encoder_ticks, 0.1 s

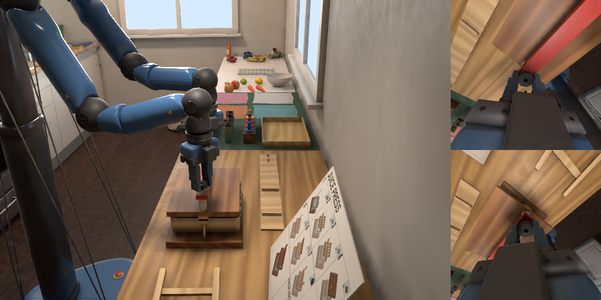R joints 18 24 83 0 -107 24, 549 -369 201, 0 0 -100, -67 -74 1, 31. L joints -36 40 55 0 -96 -24, 551 -124 201, 0 0 -100, -87 -50 0, 31. Torso joints 840. Base. Camera 654 -1320 709, -4 92 -40, 100 3 -3
2253,2318,2995,2045,829,2320,31,1641,2507,2675,2049,960,1774,31,840,0,0,2048

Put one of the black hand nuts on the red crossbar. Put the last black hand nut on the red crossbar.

2256,2319,2993,2050,833,2607,0,1639,2510,2671,2048,963,1486,1,840,0,0,2048
